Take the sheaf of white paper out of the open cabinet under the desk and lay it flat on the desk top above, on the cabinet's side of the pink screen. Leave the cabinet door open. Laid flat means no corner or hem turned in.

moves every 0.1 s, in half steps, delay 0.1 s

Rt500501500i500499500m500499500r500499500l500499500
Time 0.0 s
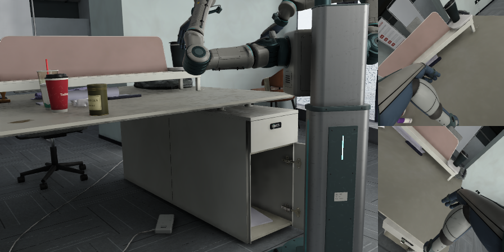C510 R595491713499600500439499580093t515490622i521603619m504605623r487605619l472601598e693435667 L504483683500600500562500421093t515510622i521397619m504395623r487394619l472398598e505498604

R505508492t500512500i500489503m500488500r500488500l500492504 L495500489501496502500
R510520482499502498500 L487500471503492505500
R519536470496506498500t500511500i500492502m500489500r500490499 L474500446508486509500
R528550457495508496500t500511500i500491502m500489500r500490499l501495502 L463500424512480512500
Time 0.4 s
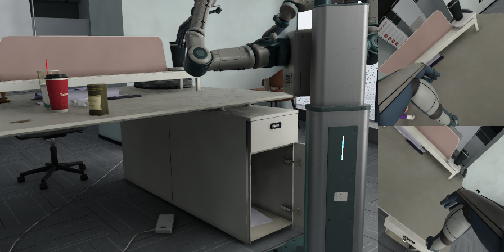C510 R597495710500600499441501581077t515502622i521593622m504593623r488594620l472594602e695435665 L501483676496600502566505425093t515510622i521397619m504395623r487394619l472398598e507501599

R531558451495508496500t500511500i500482501m500488500r500488500l501494502 L457500414513476513500
R530562453495508496500t500509500m500488500r500487500l500494502 L457500414512474516500
R529568459495508496500t500507500m500489500r500489500l500495502 L458502413512474516500e538556463
R526570463498506497500t500505500i500497500m500495500r500495500l500496502 L461500414511476514500e535560476
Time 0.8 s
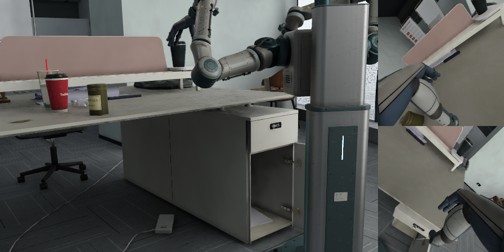C510 R604509699503600495446505584050t515513622i521576623m504579623r488579619l472587605e698434663 L491483658483598511577520440093t515510622i521397619m504395623r487394619l472398598e515513588

R526572465499506498500t500505500i500499500m500496500r500497500l500495502 L463498413511476514500e533556485
R525576468497506499500t500502500m500499500l500491502 L466496410511474514500e530554491
R522576475497506499500t501505498i500494499m500495499e480496503 L470494413508474514500
R519576481499506498500t500502500i499500500m500499500r500499500l500496501 L472492412505474511500
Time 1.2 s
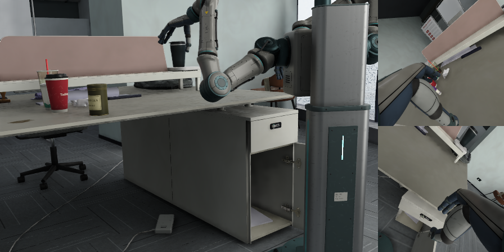C510 R609525693503600494450507586041t515518622i521574623m504575623r488576619l472579607e696433663 L483482638471594515584533458093t515510622i521397619m504395623r487394619l472398598e521524586

R518580487t500501500i500499500m500499500l500499500 L475490410502474511500
R515582491503502501500t500511498i500496499m500498499 L479488408501474509500
R513584494504502502500t500501500i500502500m500501500 L481486408501472509500e511512498
R511582498505502504500 L482484410501472509500e503512505
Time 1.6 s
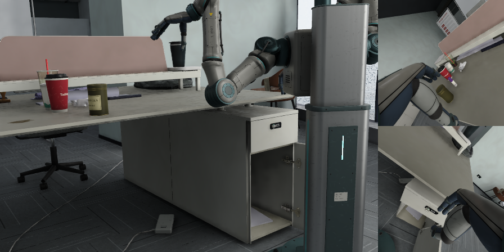C510 R612543690503600495452506587032t515525621i521571622m504573622r488576619l472578607e687434668 L478480618462592510589540476093t515510622i521397619m504395623r487394619l472398598e525528585

R508582502505502504500i500504501l501499500 L484484409501474509500e498510508
R508582502505502504500 L484484409502474511500e493508516
R507574500505502504500 L488484418502476508500e488506519
R504556500 L491488440501482506500e486500520
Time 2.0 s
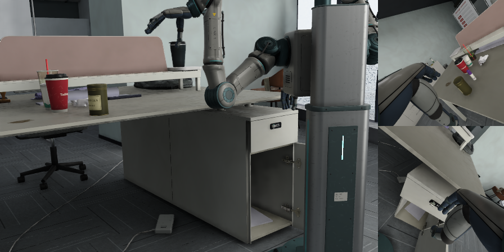C510 R614560691500600498453502588039t515521622i521575623m504575623r488576619l473577607e678443679 L475476599455589504589546493093t515510622i521397619m504395623r487394619l472398598e524530587

R503532501503500501500 L494494464500490504500
R501512502 L496498486
hold
hold
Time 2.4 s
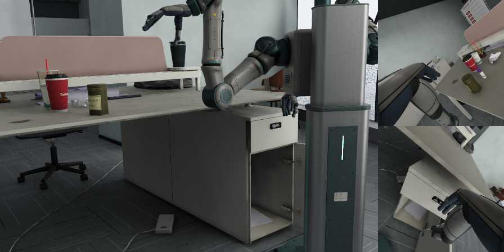C510 R614565691500600499453500588039t515521622i521575623m504575623r488576619l473577607e675447682 L474475594453588502588547497093t515510622i521397619m504395623r487394619l472398598e523530590

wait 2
R500502500 L500502500
R500512500e499512498 L500512500e501512497
R500528500e499528498 L500528500e501528497
R500540500e498540501 L500542500e500540500
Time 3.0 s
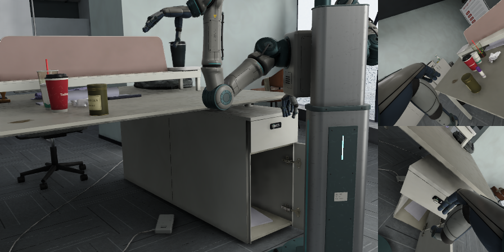C510 R614568691500600500453500588039t515521622i521575623m504575623r488576619l473577607e675449682 L474478594453588502588547497093t515510622i521397619m504395623r487394619l472398598e523533590

R500548500e496548505 L500550500e500548507
R500548500e495546503 L499548503e500548507
R500540500e499540498 L498538501e499538498
R500526500e506528494 L500524500e498524489
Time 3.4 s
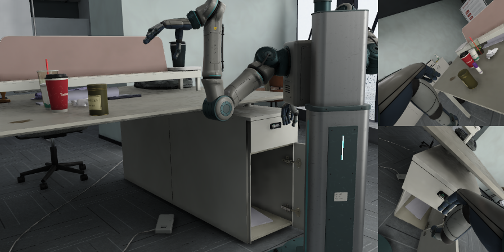C510 R614578691500600499453501588039t515521622i521575623m504575623r488576619l473577607e675459683 L474488594453588502588547497093t515510622i521397619m504395623r487394619l472398598e523543591

Re506512494
hold
hold
hold
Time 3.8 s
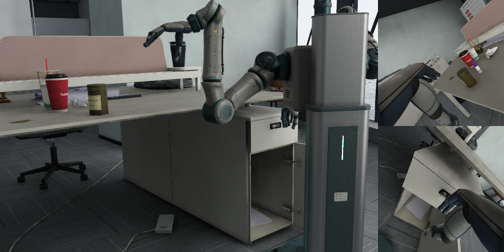C510 R614579691500600500453500588039t515521622i521575623m504575623r488576619l473577607e675461682 L474489594453588502588547497093t515510622i521397619m504395623r487394619l472398598e523544590

R500500500
R500500500
R500506500 L500506500
R500514500e500514500 L500514500e500512500
R500520500e502522499 L500520500e500520496
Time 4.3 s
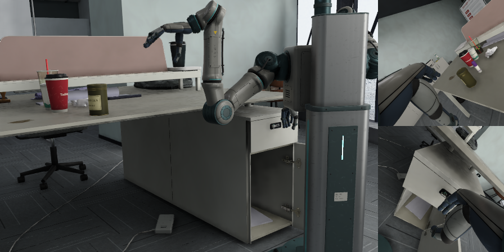C510 R614580691500600499453500588039t515521622i521575623m504575623r488576619l473577607e675462682 L474491594453588502588547497093t515510622i521397619m504395623r487394619l472398598e523546590

R500524500e501526497 L500524500e500524496
R500528500e500530500 L500530500e499530498
R500538500e500538500 L500538500e498538501
R500544500e498544501 L500544500e499544503
